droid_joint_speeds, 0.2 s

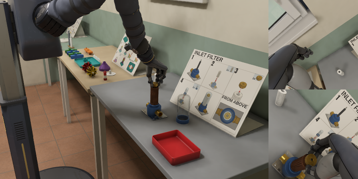R joints -40 125 1 121 24 -20 94, 466 -342 158, 0 0 -100, 98 20 0, 21, tips 15 28 124, 23 65 125, 6 64 125, -10 41 58, -22 41 52. L joints 126 -5 -81 54 -96 97 -121, 553 -95 596, 0 0 -100, -100 0 0, 96, tips 15 12 123, 21 -106 124, 4 -106 125, -13 -107 122, -28 -104 102. Torso joints 779. Camera -172 -1296 595, 45 81 -38, 87 -49 -1

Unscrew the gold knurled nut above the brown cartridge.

[-0.13, 0.26, -0.19, -0.79, -0.66, 2.12, -1.00, 0.94, 0.001, 0.001, -0.004, -0.004, -0.004, -0.005, 0.000, 0.005, 0.001, 0.000, 0.000, 0.000, -0.001, 0.002, -0.006, 0.00, -0.02, 0.00, -0.01, 0.00, 0.00, 0.00, 0.00, 0.000, 0.000, 0.000, 0.000, 0.000, 0.000, 0.000, 0.000, 0.000, 0.000, 0.000, 0.000, 0.000, 0.000, 0.000, 0.000]
